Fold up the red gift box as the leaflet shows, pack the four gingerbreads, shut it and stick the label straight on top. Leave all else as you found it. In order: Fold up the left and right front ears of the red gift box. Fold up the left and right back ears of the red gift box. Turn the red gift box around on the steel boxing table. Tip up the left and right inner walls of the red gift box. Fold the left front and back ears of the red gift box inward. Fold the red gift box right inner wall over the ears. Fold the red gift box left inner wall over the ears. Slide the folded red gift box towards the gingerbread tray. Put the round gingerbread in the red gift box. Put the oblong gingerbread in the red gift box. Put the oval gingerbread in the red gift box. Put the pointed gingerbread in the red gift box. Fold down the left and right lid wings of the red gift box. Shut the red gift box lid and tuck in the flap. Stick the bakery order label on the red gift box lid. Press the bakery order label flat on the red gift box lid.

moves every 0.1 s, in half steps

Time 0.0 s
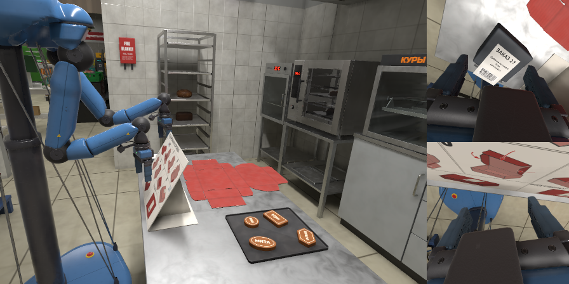C517 R426621505500600500560500420094e355582475 L432606599500600500560500420094e359573582

hold
B500501499
B500504496
B499509491
B499514487
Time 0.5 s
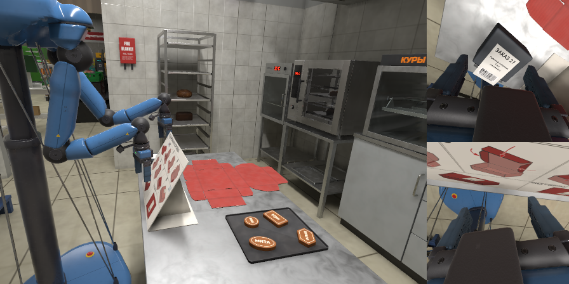C517 R425621504500600500559500419094e353582476 L433606599500600500559500419094e358573583

B498518482
B498521478
B498526474
B498530470
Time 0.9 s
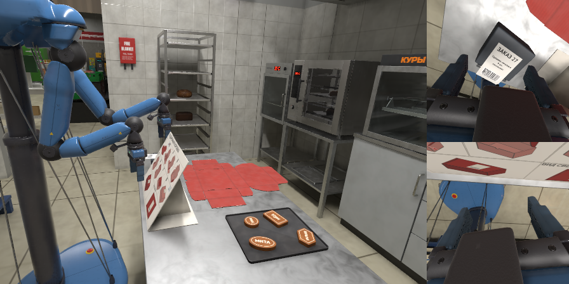C517 R417621506500600500553500415094e344582481 L431606599500600500553500415094e356573588

B498533466
B498537463
B498541459
B498544456
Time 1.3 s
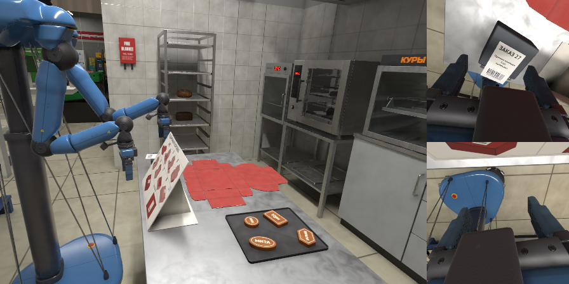C517 R406621508500600500543500410094e330582493 L430606600500600500543500410094e354573597

B498547453
B497550450
B497552448
B498554445
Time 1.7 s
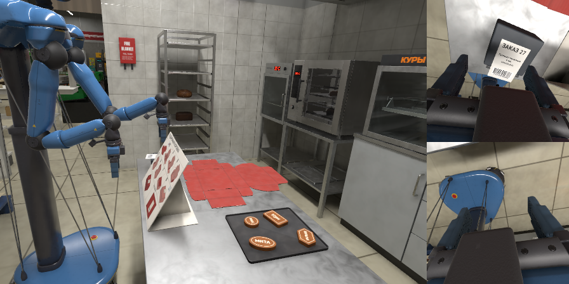C517 R390621514500600500529500404094e313582510 L428606601500600500529500404094e353573609

B498556443
B498558441
B498560440
B498561438
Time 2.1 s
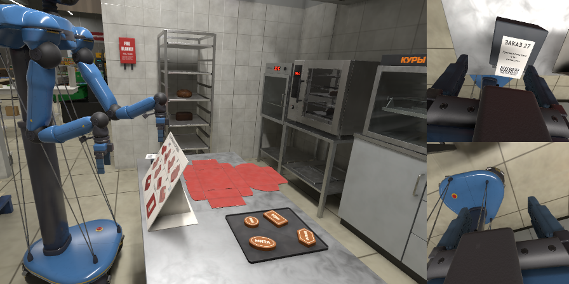C517 R373621523500600500511500401094e297582534 L427606602500600500511500401094e354573624

B497562438
B497562438
B498562437
B498562437
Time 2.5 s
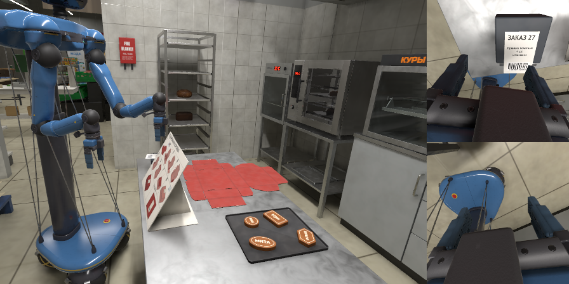C517 R357621537500600500492500400094e284582562 L425606604500600500492500400094e358573639

B498562438
B498561439
B498561439
B497559440
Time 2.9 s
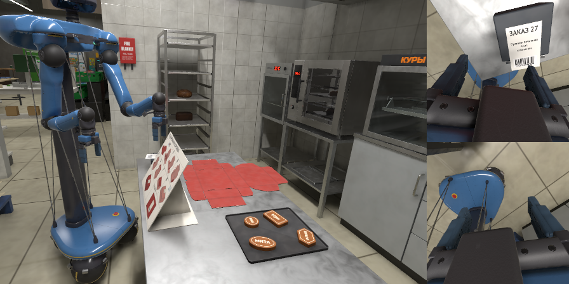C517 R345621553500600500473500404094e278582592 L424606606500600500473500404094e365573653

B497557442
B497555444
B498553446
B498551449
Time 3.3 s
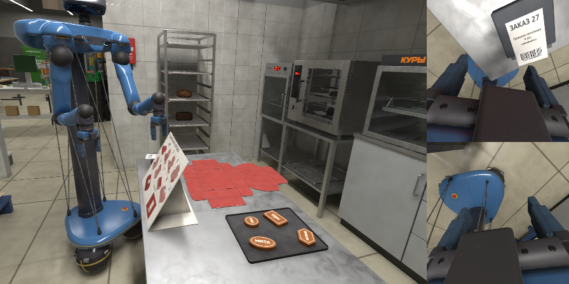C517 R335621570500600500457500410094e276582619 L422606608500600500457500410094e373573665

B498548452
B497545454
B497542457
B498539461
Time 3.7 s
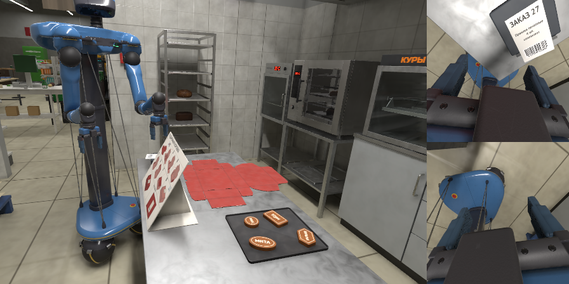C517 R331621584500600500444500417094e279582642 L422606609500600500444500417094e381573673

B498535465
B498531468
B498528472
B498524477
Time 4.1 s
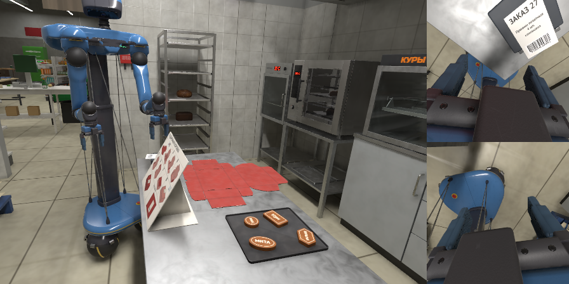C517 R329621595500600500436500423094e283582657 L422606611500600500436500423094e388573678

B498519481
B499515485
B499511489
B499506493
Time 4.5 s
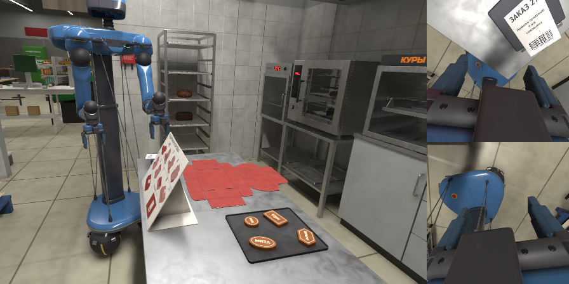C517 R328621600500600500432500426094e285582665 L422606611500600500432500426094e391573680

L499500498 B500502497
B501503499
B501506497
B501510495
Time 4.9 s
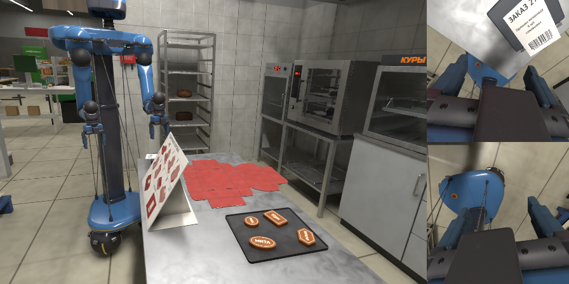C517 R328621601500600500432500427094e286582666 L422606611500600500432500427094e392573681

B501514493
B502518492
B502522490
B503526487
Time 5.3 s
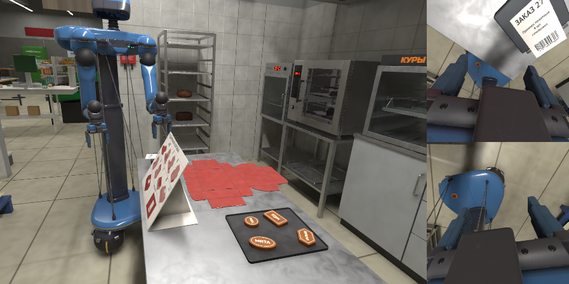C517 R332621606500600500430500429094e291582672 L426606614500600500430500429094e398573684

B504530485
B504533484
B504536482
B505540480
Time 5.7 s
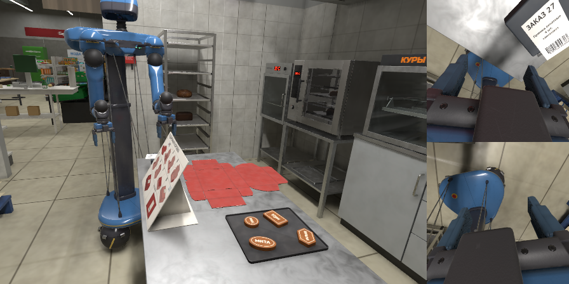C517 R338621615500600500426500432094e301582683 L433606618500600500426500432094e408573690

B505543479
B505546477
B506549476
B507552474
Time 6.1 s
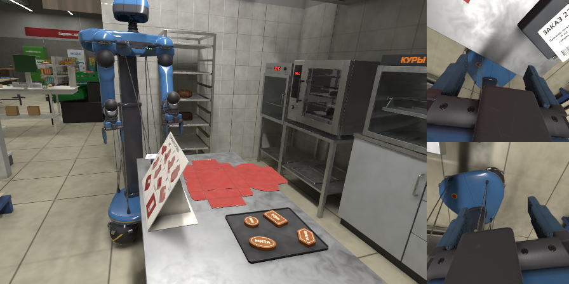C517 R348621627500600500422500438094e316582697 L443606624500600500422500438094e423573697

B507555473
B507557472
B508559471
B508562469
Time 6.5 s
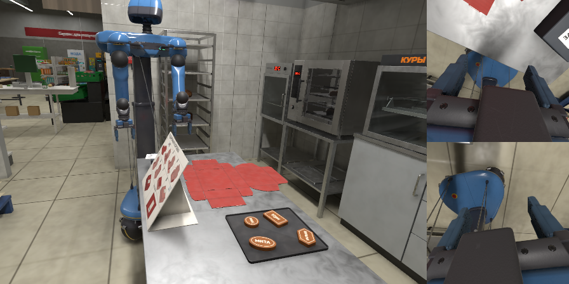C517 R362621641500600500417500445094e336582714 L456606629500600500417500445094e442573704

B508564468
B509565468
B509566467
B509568466
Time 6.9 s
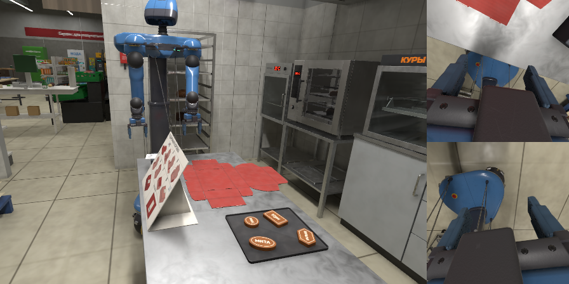C517 R379621655500600500412500453094e360582731 L471606634500600500412500453094e465573710

B509569466
B509570466
B509570466
B510571465
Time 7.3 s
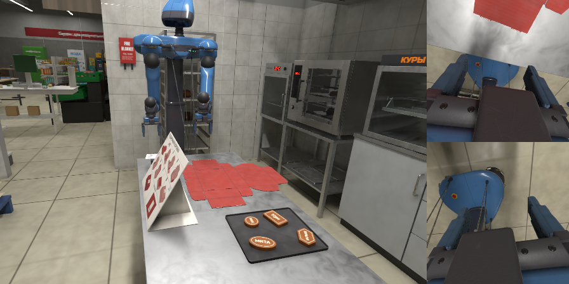C517 R398621669500600500407500463094e388582746 L488606638500600500407500463094e490573714

B510570465
B509570465
B509570465
B509570465
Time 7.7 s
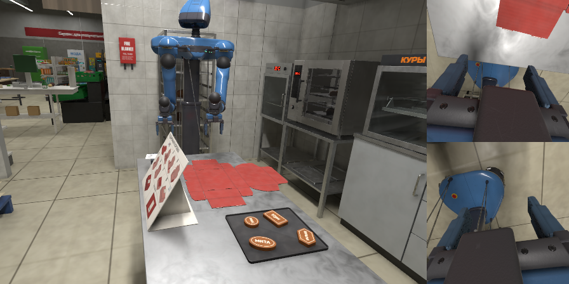C517 R420621681500600500404500473094e418582758 L505606640500600500404500473094e516573715

B509569466
B509568467
B509567467
B509565467
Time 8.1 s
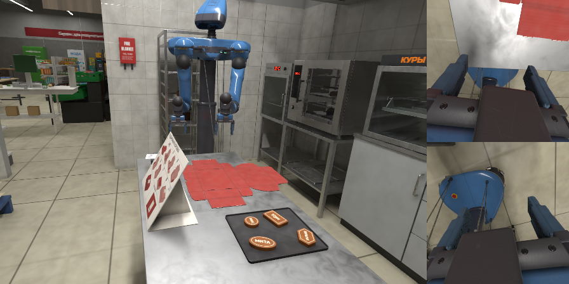C517 R441621689500600500401500483094e447582766 L523606640500600500401500483094e541573714

B508564468
B508562470
B508560471
B508557471
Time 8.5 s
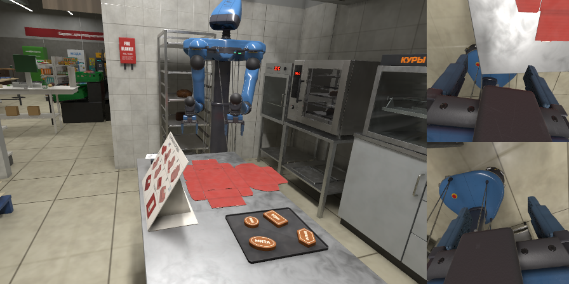C517 R462621695500600500400500493094e475582771 L538606639500600500400500493094e563573710

B507555472
B506553474
B506550476
B506547477
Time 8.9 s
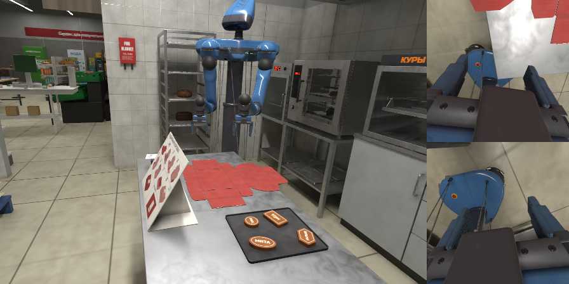C517 R480621699500600500400500501094e499582774 L551606636500600500400500501094e582573706

B505544478
B505541480
B505537482
B504533483
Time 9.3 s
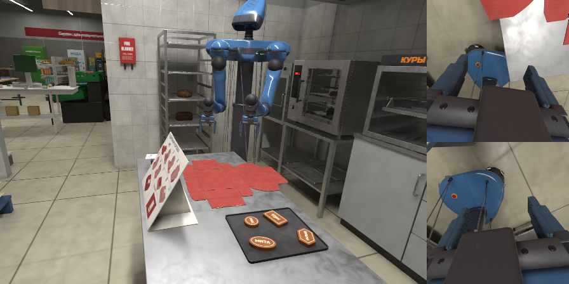C517 R494621701500600500400500507094e518582774 L561606634500600500400500507094e596573701

B503530485
B503527487
B502523489
B502519490
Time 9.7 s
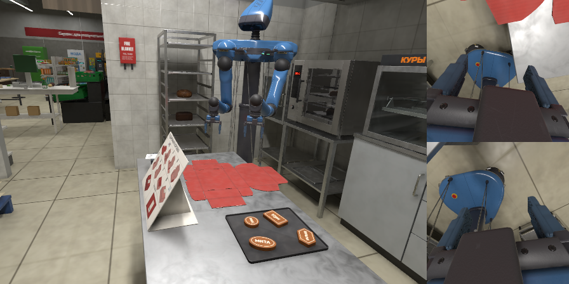C517 R503621701500600500401500512094e530582774 L567606632500600500401500512094e605573697

B502515492
B501511495
B500507497
B500503498
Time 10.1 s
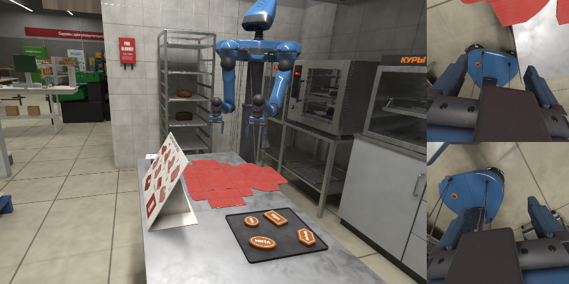C517 R507621701500600500401500513094e536582773 L570606631500600500401500513094e609573696

hold
hold
hold
hold
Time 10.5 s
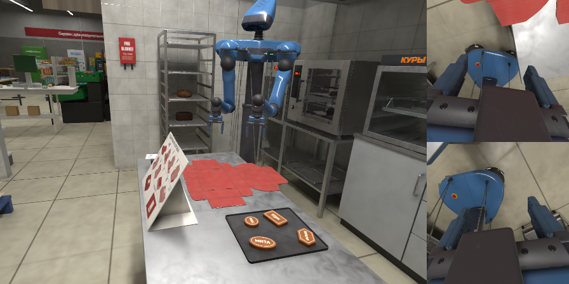C517 R507621702500600500401500514094e536582774 L570606631500600500401500514094e609573696

hold
B500501499
B502504496
B504509491
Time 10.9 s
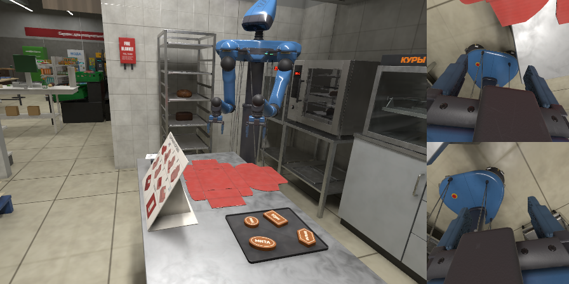C517 R507621702500600500401500514094e536582773 L569606631500600500401500514094e609573695

B507515485
B510520480
B513525475
B515530470
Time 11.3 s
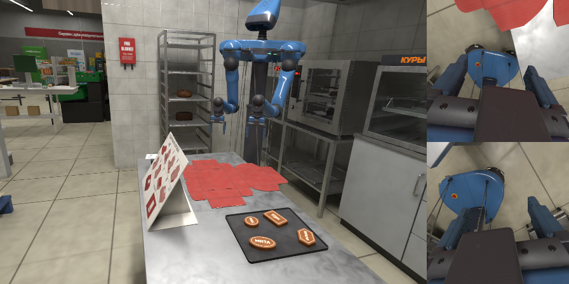C517 R511621701500600500402500520094e545582771 L569606626500600500402500520094e613573688

B517535465
B519539460
B522543456
B524547452
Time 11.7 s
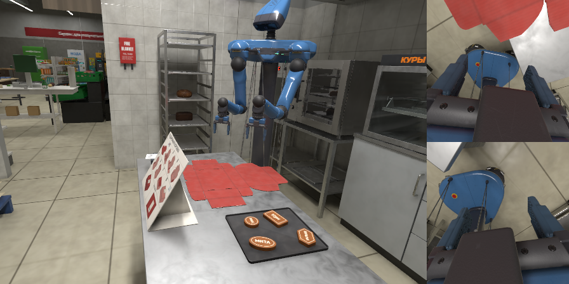C517 R520621699500600500405500532094e562582764 L568606618500600500405500532094e619573674

B526550448
B528553445
B530556442
B531558440
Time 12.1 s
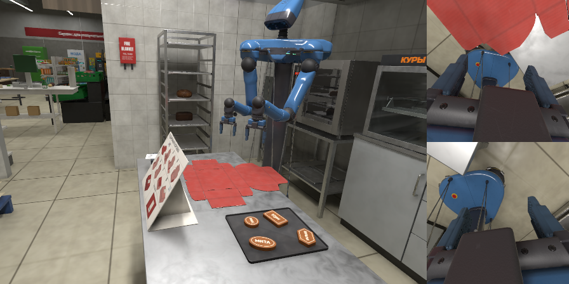C517 R531621695500600500412500547094e583582752 L565606606500600500412500547094e625573653

B532560438
B532562436
B533563435
B534564435
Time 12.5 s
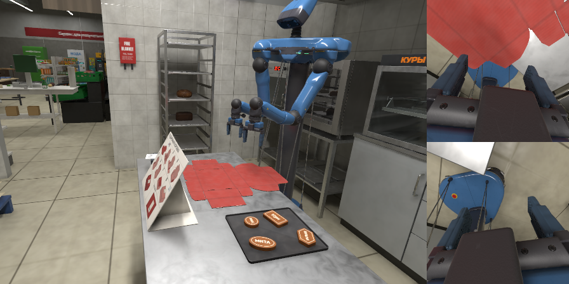C517 R543621687500600500423500564094e606582733 L559606594500600500423500564094e627573628

B534564434
B534563434
B533562435
B532561437
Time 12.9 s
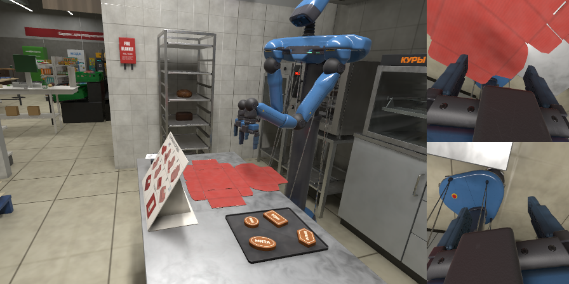C517 R554621676500600500437500578094e624582709 L551606582500600500437500578094e624573602

B532560438
B531558440
B529556442
B527553446
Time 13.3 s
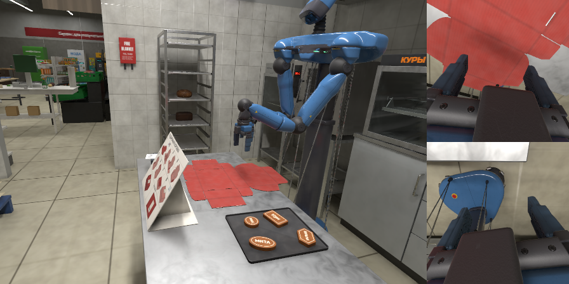C517 R562621665500600500453500588094e636582684 L541606573500600500453500588094e616573579

B526550449
B524546453
B521542457
B519538461
